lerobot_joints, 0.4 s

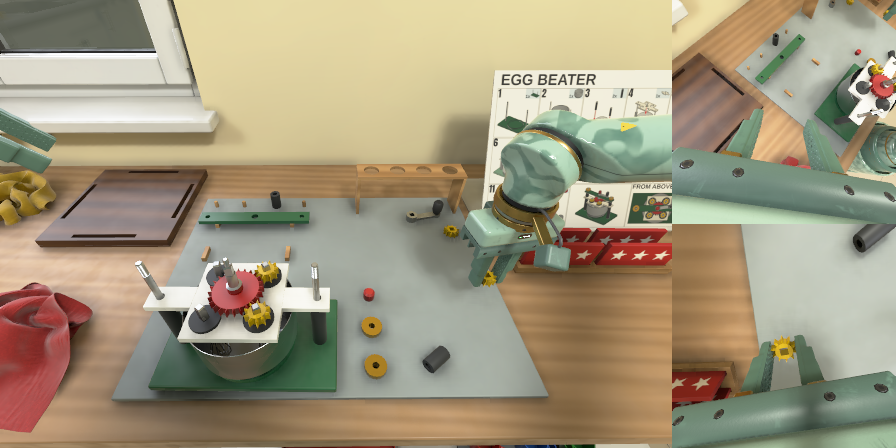R joints 128 43 -126 107 -99 81 21, 500 -232 898, 0 0 -100, -19 98 0, 27. L joints 97 70 -58 89 146 -108 -3, 540 366 1090, 30 -53 -79, -87 -48 0, 50. Torso joints 239. Base. Head 0 42. Camera 193 0 1280, 74 0 -67, 0 -100 0
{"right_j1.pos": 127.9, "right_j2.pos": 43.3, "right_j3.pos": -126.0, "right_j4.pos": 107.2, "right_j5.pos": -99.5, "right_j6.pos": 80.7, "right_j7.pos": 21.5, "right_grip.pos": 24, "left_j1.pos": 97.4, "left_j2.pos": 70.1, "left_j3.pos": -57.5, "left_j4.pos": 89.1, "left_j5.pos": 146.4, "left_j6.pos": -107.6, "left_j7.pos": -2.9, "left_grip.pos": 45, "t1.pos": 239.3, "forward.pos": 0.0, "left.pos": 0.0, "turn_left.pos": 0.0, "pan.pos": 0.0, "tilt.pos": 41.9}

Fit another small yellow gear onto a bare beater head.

{"right_j1.pos": 134.1, "right_j2.pos": 37.4, "right_j3.pos": -119.3, "right_j4.pos": 108.9, "right_j5.pos": -94.4, "right_j6.pos": 89.1, "right_j7.pos": 33.2, "right_grip.pos": 15, "left_j1.pos": 97.4, "left_j2.pos": 70.1, "left_j3.pos": -57.5, "left_j4.pos": 89.1, "left_j5.pos": 146.4, "left_j6.pos": -107.6, "left_j7.pos": -2.9, "left_grip.pos": 45, "t1.pos": 239.3, "forward.pos": 0.0, "left.pos": 0.1, "turn_left.pos": 0.0, "pan.pos": 0.1, "tilt.pos": 41.9}
